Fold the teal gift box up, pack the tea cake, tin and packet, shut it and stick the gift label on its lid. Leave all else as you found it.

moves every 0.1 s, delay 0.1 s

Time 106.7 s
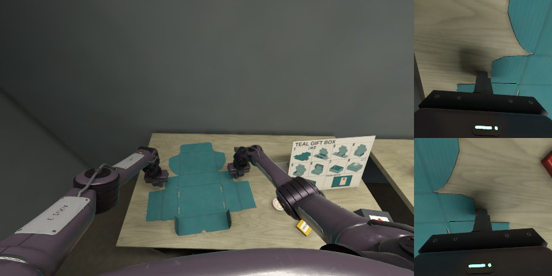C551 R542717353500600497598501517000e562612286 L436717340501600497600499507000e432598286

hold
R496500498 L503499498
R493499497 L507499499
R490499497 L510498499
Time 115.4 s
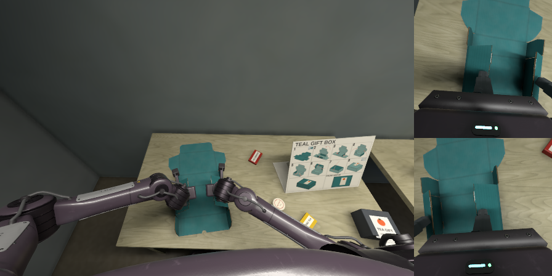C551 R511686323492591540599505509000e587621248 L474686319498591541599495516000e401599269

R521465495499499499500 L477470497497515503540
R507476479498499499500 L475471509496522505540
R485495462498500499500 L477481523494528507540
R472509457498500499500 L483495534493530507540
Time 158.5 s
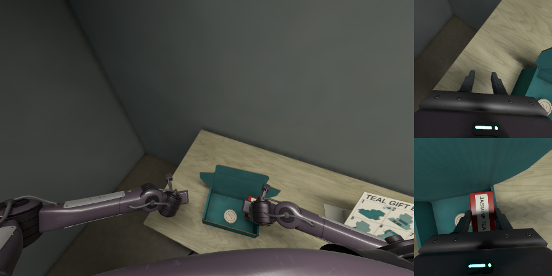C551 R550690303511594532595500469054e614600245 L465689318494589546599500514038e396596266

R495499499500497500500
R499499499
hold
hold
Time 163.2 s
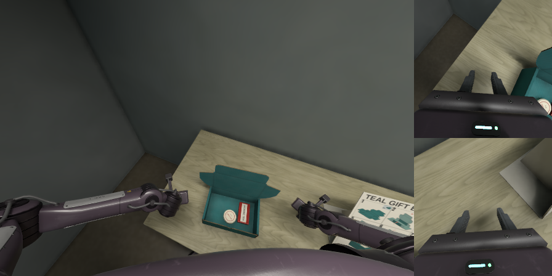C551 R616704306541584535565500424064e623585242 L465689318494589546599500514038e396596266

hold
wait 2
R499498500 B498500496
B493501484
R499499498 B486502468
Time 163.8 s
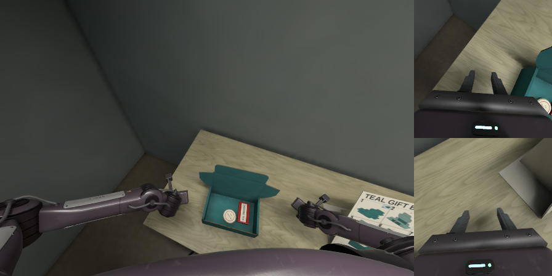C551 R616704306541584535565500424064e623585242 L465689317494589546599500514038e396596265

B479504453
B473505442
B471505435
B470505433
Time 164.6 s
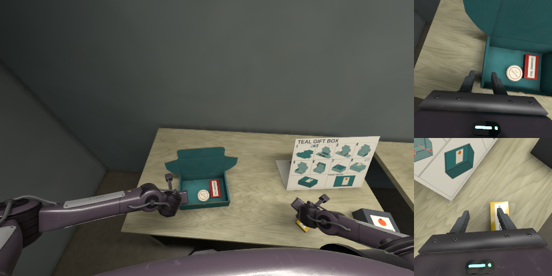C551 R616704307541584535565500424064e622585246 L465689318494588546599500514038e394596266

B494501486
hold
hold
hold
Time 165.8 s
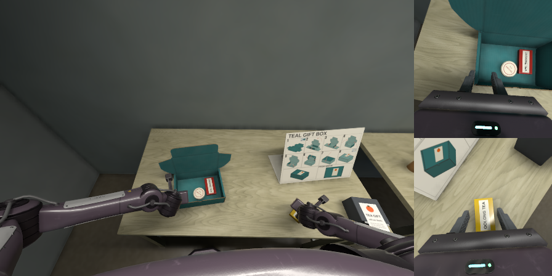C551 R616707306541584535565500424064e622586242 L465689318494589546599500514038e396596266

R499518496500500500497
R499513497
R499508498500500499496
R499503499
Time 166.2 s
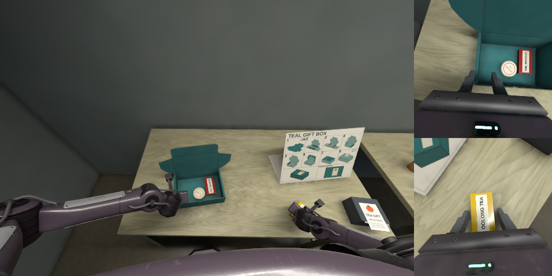C551 R616714305541584535565500424064e618593241 L465689318494589546599500514038e396596266

R499500499501500500497
hold
R500499498500500500497
hold
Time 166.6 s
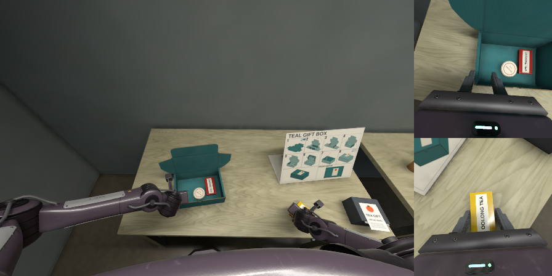C551 R616715305542584536565500424054e618594241 L465689318494589546599500514038e396596266

R499499499500500500497
hold
hold
R499490500 L494484484498508513500
R499481499 L489469470497516525500e507523479
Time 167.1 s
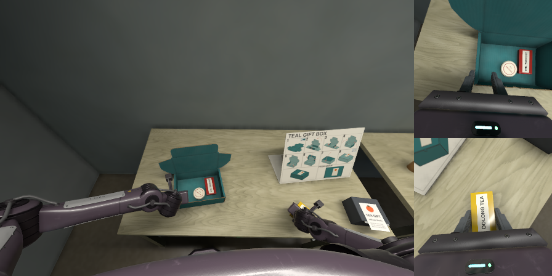C551 R616715305542584535565500424052e618594241 L464688317492589546599503512038e396596266

R497477499500498500497 L490465469497517525500
R491476499500495500496 L491470473496515519500
R487475501500494500508 L490473477495514516500e520539441
R482476503500493500500 L488475476494514514500e517529438
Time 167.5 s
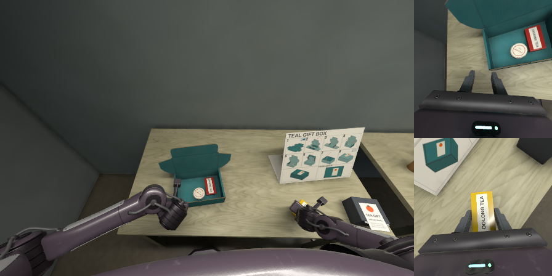C551 R613705305540584537568500427051e622587241 L461674305475586545593534487038e400609252

R468481504500490500508 L484470469492518510500e509517433
R456488505500489500500 L481467466491521506500e504505430
R458492504501490499500 L480473471493519500500e495494441
R466495503501492499500 L484480478495516494500e489485453
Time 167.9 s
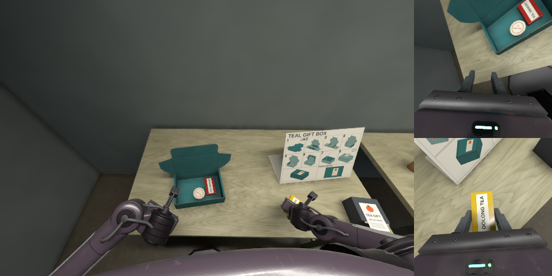C551 R599698308534584542578500438051e624583243 L455661292477588541581541458038e404617223

R470497503500493500500 L487483482495515492500e497485451
R474497504500494501500 L488486484496513491500e509486449
R479497502500495500500 L489489487498511490500e505485459
R482498500500495500500 L492490491500511490500e512492469
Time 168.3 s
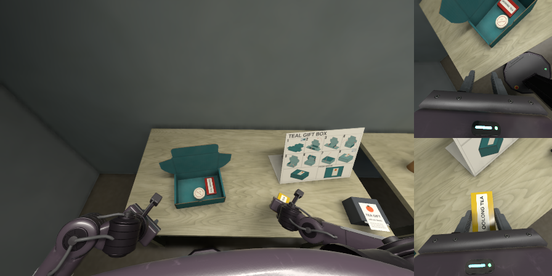C551 R587697309529584546584500446050e622588243 L450655285498592538574527439038e404611201

R482498501500496500500 L492491492500510490500e537507472
R482497502500496500500 L491493490499509489500e537509479
R483497502500496500500 L490494489499509489500e506496489
R481498501500495500500 L489492488499510488500e481482490
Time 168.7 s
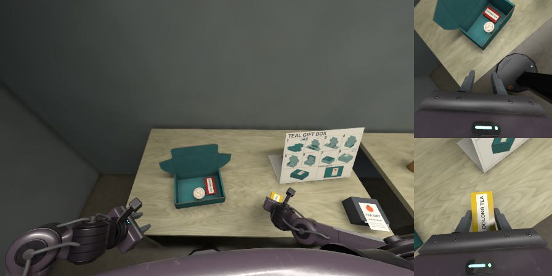C551 R579696310526584547587500452050e620591244 L446651281519591536567515427038e414611189

R474497502501494500500 L486490487501514483500e473471486
R468496502501493500500 L483487486502517478500e470467485
R464495503500492500500 L480485485503516478500e471466490
R458495504500490500500 L473487487502509487500e475465491
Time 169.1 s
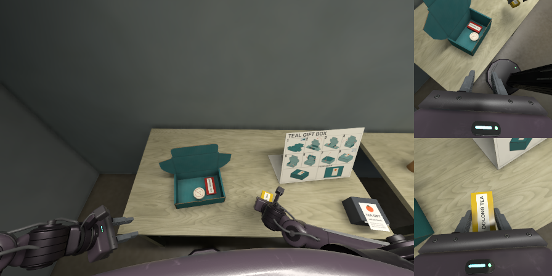C551 R567695312522584550592500460050e617595246 L440646276550582530551500414038e404600183

R453495505500488500500 L467491490e479466491
R452495505500487500500 L466496494e483473496
R452494504500487500500 L468500498e489485501
R453495504500487500500 L471502500501500500500e492493504
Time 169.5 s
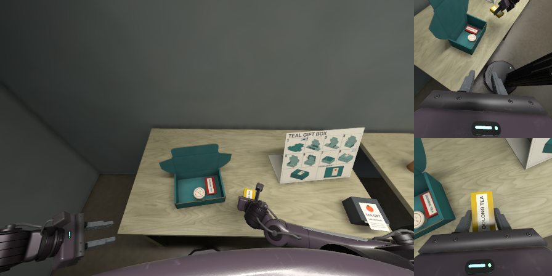C551 R547693314512584553598500478050e611603250 L425643272557577528547497412038e395586181

R453495504500487501500 L475502500
R455495505500488501500e481513514 L486501499500500500500
R456495506500488500500
R457496507500487500500
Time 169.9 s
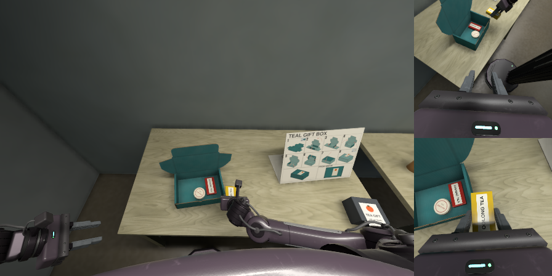C551 R526691317502584554600500497050e603610256 L417644272557577528547497412038e393583182

R459497507500488501500
R462497509501491501500
R463498511501494500500
R464499512500497500500
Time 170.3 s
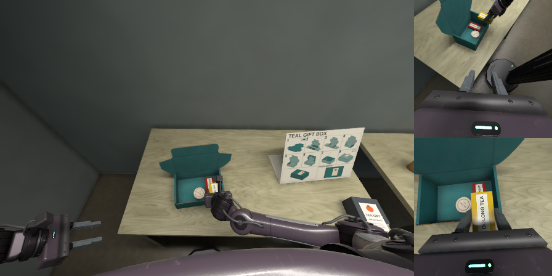C551 R508690321493584554599500513050e593615261 L417644272557577528547497412038e392583182

R467498512
R469498512e471507512
R471499512
R473499512
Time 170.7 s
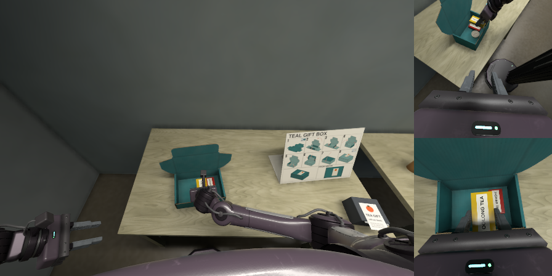C551 R493690327493584554599500514050e580620266 L417644272557577528547497412038e393583182

R474499511
R475499511
R476499510
R478498509
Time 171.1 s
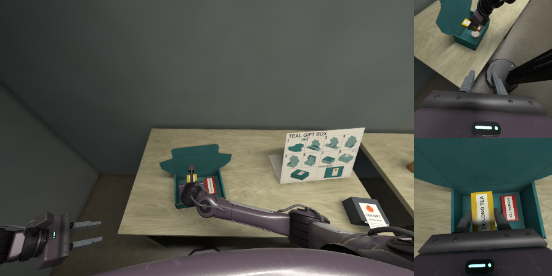C551 R481690332493584554599500514050e568622269 L417644272557577528547497412038e393583181

R482498507
R490499503
hold
hold
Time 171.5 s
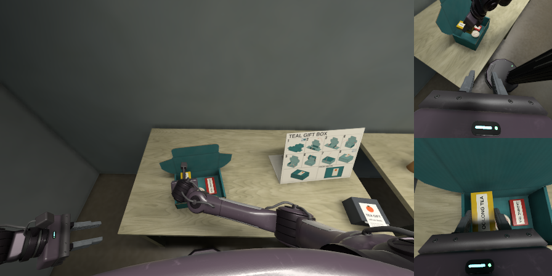C551 R475690335493584554599500514050e560622271 L417644272557577528547497412038e393583181

R502499499
hold
hold
R502500500
L502499499
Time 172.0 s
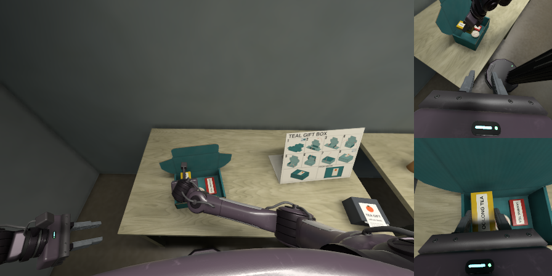C551 R475690335492584554599500514050e559622271 L417644272557577528547497412038e393583181

hold
R502499499
hold
hold
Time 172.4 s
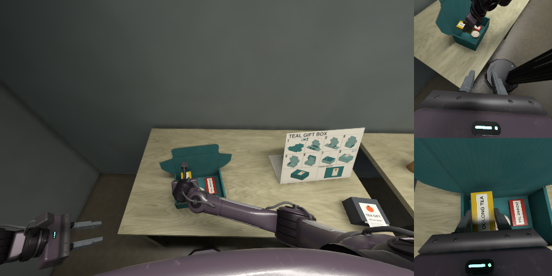C551 R475690335492584554599500514050e560622271 L417644272557577528547497412038e393583181

R501510499
R501527499
R501536499
R502536499
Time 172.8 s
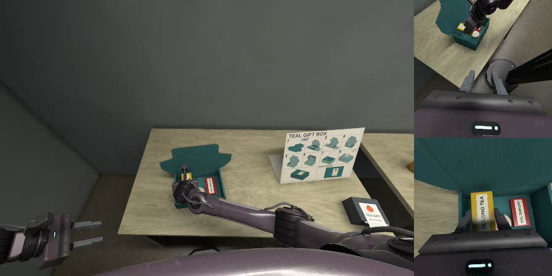C551 R475696335493584554599500514050e558622270 L417644272557577528547497412038e393583181

R502531499
R502527499e485499501
R502520499
R502513500500500500510
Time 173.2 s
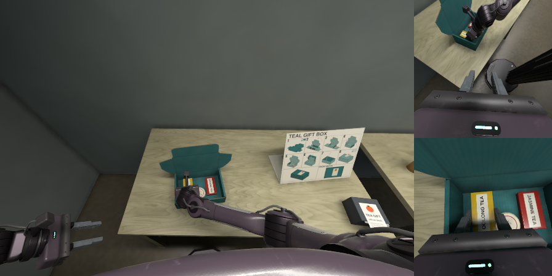C551 R476711335493584554599500514050e551622269 L417644272557577528547497412038e393583181

R501507499500500500507
hold
hold
hold
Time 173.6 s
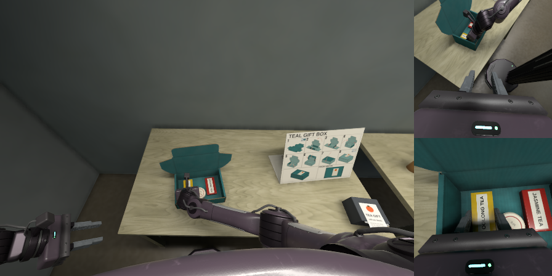C551 R475714335493584554599499514051e548622269 L417644272557577528547497412038e393583181

R503501499
hold
hold
R502479499 L509503522
R503457499 L517507544
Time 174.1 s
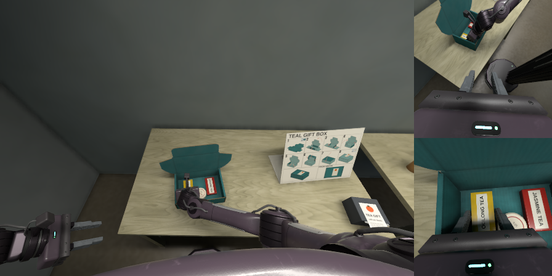C551 R476714335493584554599499514057e548622269 L417644272557577528547497412038e393583181

R505446502 L519509553
R510447503 L519509551
R521455505e531496503 L517507546
R531464507e534496500 L515506541
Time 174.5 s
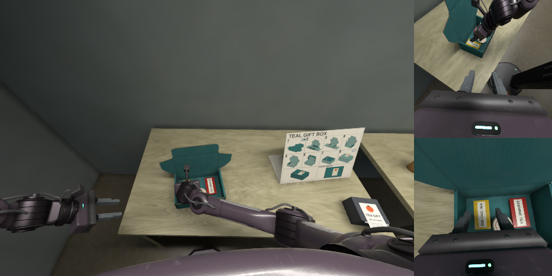C551 R478694335492584554599500514058e561622270 L425648293557577528547497412038e381584201

R536470508 L514506537e489498543
R536476508 L513506534e497507538
R535479509500499500480 L512505533
R536478511500492501500 L513506536
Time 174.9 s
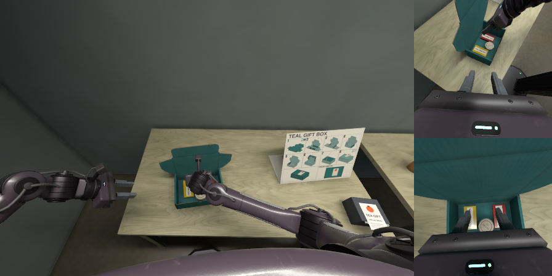C551 R491681339492584554599500514058e575621267 L431652310557577528547497412038e376585219

R539476512501482502500 L515507539
R540476511502476502500 L516506539
R540476510502474502500e519496483 L515505537
R538477509502473502500e519492499 L513505534
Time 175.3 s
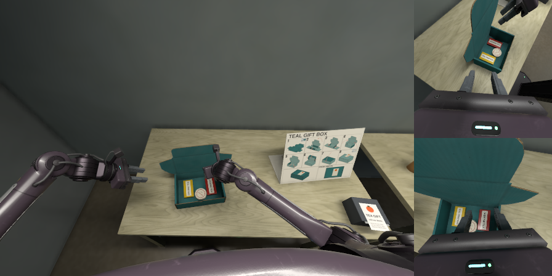C551 R508671344478583552593501537043e586620255 L436655327557577528547497412038e383596236

R536478508501473502500e520487511 L512505532
R532481508501473502500 L510505527
R530482510501473502500 L509504523
R526486513501473502500 L506502513
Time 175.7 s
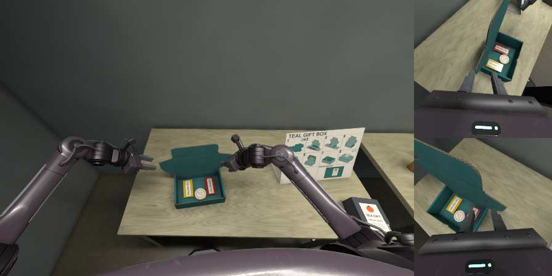C551 R523661348456581540570502571038e595615256 L441658342557577528547497412038e390600249

R521490515501473502500 L502499504
R512496517501473503500e498478545 L499499499
R504501518501474502500e494474549
R501502513501483501500e493481535
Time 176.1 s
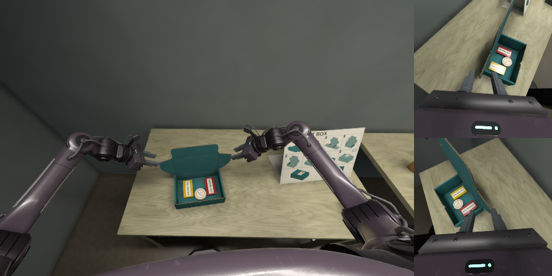C551 R531658354441578520535503594038e598606271 L442658346557577528547497412038e391601253

hold
R500499498
hold
hold
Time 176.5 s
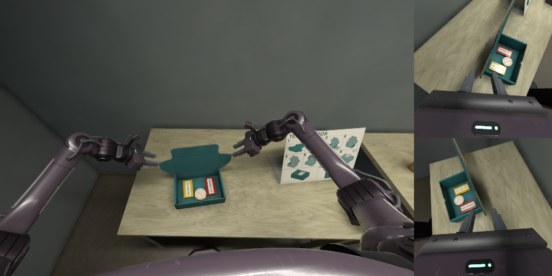C551 R532658358437577511520503598038e597601279 L443658345557577528547497412038e392601252

hold
R499500500
R498500499 L499500500
hold
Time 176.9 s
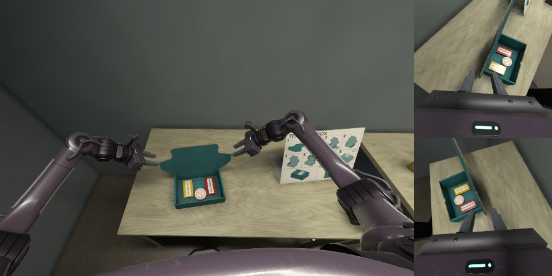C551 R532658358438577511521503598038e597601280 L442658345557577528547497412038e392601253

hold
hold
hold
R489513501501500500500 L501499496
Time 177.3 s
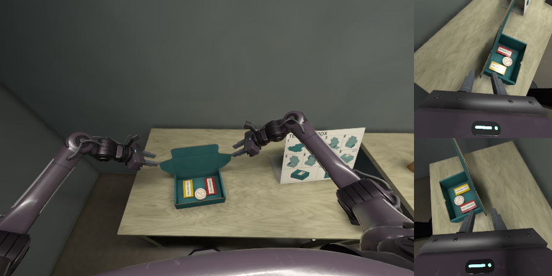C551 R532658358438577511521503598038e597601280 L442658345557577528547497412038e392601253

R478526503501499500500 L502500496501499500500
R475529503501499500500 L510512501
R479525503501500500462 L518524507
R485519501 L522528510
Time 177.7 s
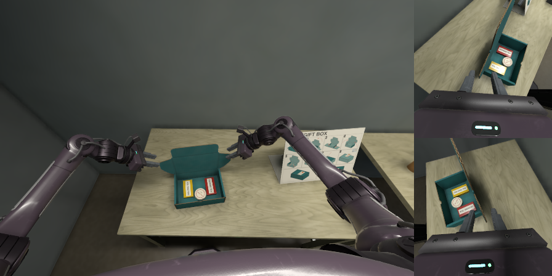C551 R524667359437577511520502598038e591604282 L444660345557577529548498412038e392602252

R491511500 L520524510501500501462
R495505497500503500500 L516518505
R498501493500507500500 L510511501
R500501491501511499500 L506505497500497500500
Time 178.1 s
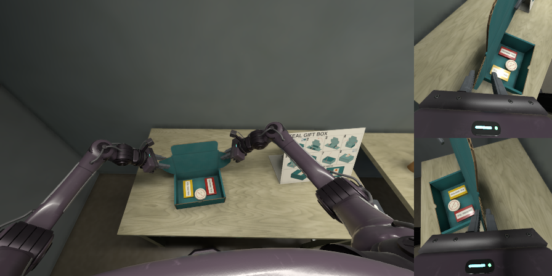C551 R519673359437577512521502598007e587606282 L452671349557577530548499412038e399606256

R499501490501516499500 L503501495500493500500
R497501490500523499500 L503499493500489500500
R495501489499529499500 L504499492500485500500
R495501490500534499500 L505499492500478500500
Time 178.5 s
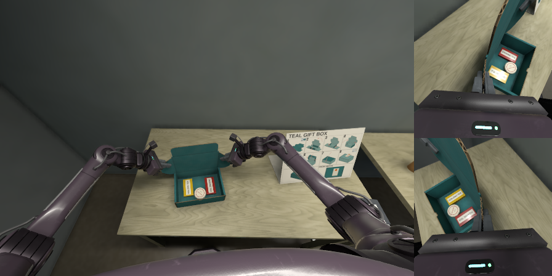C551 R518673356442577528544501590002e592611270 L454673348553577534556499417002e399608252

R494501492501537500500 L506499492500471500500
R494501493502538500500 L508499494501466500500
R494501494502536501500 L508499496501464500500
R495501492504531502500e491506493 L508499497501467500500
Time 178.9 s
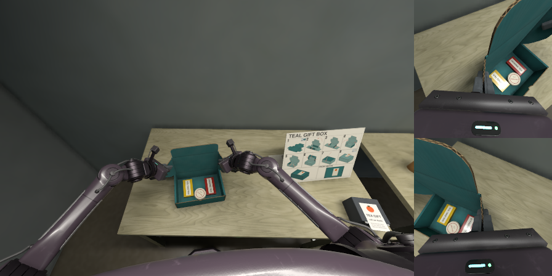C551 R517673354466576555585499553002e590618254 L456673346534577554585500447002e401614238

R496502490508526503500e496501503 L507500498501471499500
R497504489511522504500e493502505 L507500497501473499500e512506504
R499505487515513504500 L508501494502475498500e509503512
R501507486519505503500 L508502492502477497500e514506517
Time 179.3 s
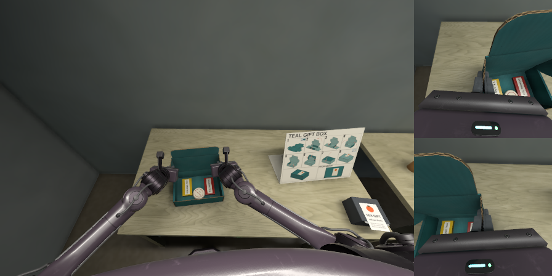C551 R515673350491571570599501512002e586621253 L458673344504572569600502492002e405618232

R504509485522501503500 L509504489504480497500
R505512484524500503500 L509507485510487498500
R506515483525500503500 L508510481515495500500
R506517484525500503500 L506513480516499501500
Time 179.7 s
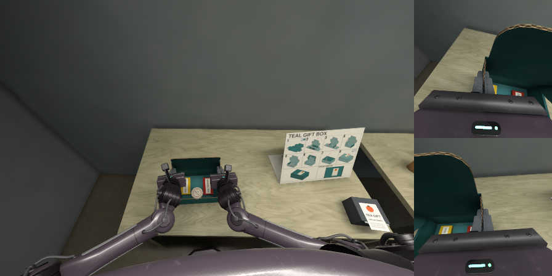C551 R515676344491548587600503509002e586621249 L460674340483556581598499521002e410620239

R505518486523500502500 L505514481515501501500
R505518489522500501500 L504516484515501502500
R504516491519500500500 L504516486515502502500
R503510495510500500500 L503516487515502503500
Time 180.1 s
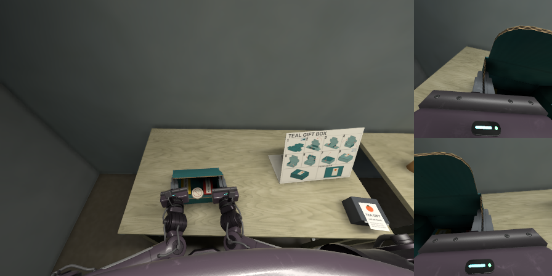C551 R517682339487514598599504512002e577625245 L462678333481525595598497520002e420624236

L503513490513502503500e531507494
R500502499 L501503494510501503500e523504496
L500498496
hold
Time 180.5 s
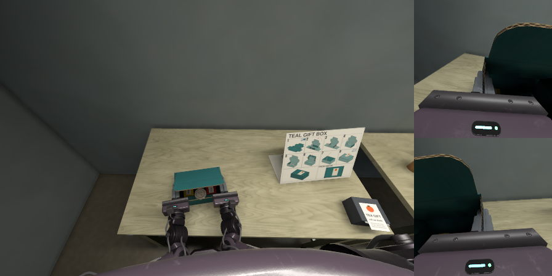C551 R517684337488500599599502512002e568627244 L462685328483511598598497517002e429627232

hold
R499502499494500500520
hold
hold
hold
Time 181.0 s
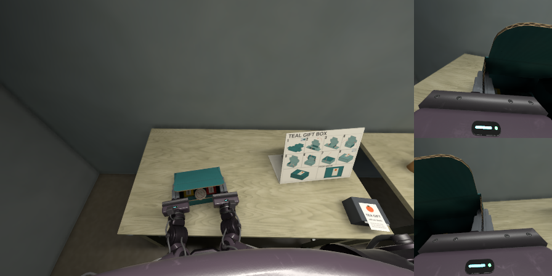C551 R517684337488500599599502512002e567627244 L462685328483511598598497517002e429627232

hold
hold
R501500497
R502499485 L500498500
